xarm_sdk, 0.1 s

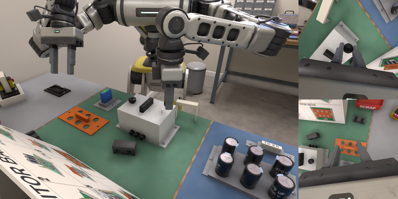R 433 -205 196, 46 3 -89, 1 -100 -2, 45. L 444 124 129, 1 1 -100, 97 22 1, 24. Base. Camera 863 171 408, -82 -20 -54, -22 97 -2
right.set_servo_cartesian([433.3, -204.5, 196.5, -178.6, -27.2, 0.1])
right.set_gripper_position(347)
left.set_servo_cartesian([444.4, 123.8, 129.3, 179.6, -0.3, 102.9])
left.set_gripper_position(186)
base.move(0.0, 0.0, 0.0)

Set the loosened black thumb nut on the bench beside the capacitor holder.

right.set_servo_cartesian([433.6, -204.1, 197.0, -178.6, -27.2, 0.1])
left.set_servo_cartesian([462.5, 162.9, 124.5, 179.7, -0.2, 102.9])
left.set_gripper_position(2)
